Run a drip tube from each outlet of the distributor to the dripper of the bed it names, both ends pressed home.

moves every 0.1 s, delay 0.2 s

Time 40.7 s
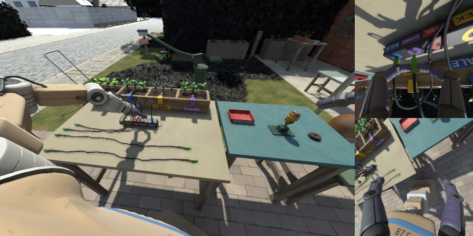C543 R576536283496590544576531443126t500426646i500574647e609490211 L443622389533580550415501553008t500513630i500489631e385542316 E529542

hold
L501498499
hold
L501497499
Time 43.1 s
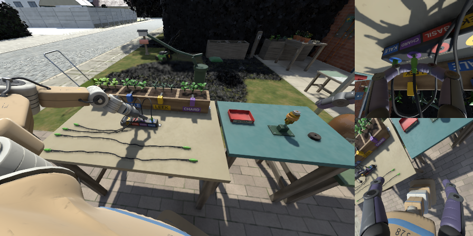C543 R576536283496590544576531443126t500426646i500574647e609490211 L443625390534579551415502553008t500513630i500489631e386543317 E529542

L500506498
L500506498499500500500
L500508498
L500509498
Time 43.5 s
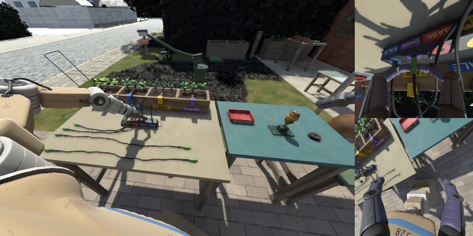C543 R576536283496590544576531444126t500426646i500574647e609490212 L443626390534579551415502553009t500513629i500488631e386544318 E529542

L500509498
L499509497
L499509497
L499508497
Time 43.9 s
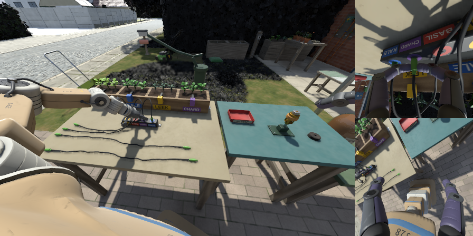C543 R576536283496590544576531443126t500426646i500574647e609490212 L443628391534579551415503553008t500513629i500488630e387544319 E529542

L499508497
L499508497
L499510497e505499505
Le505501504
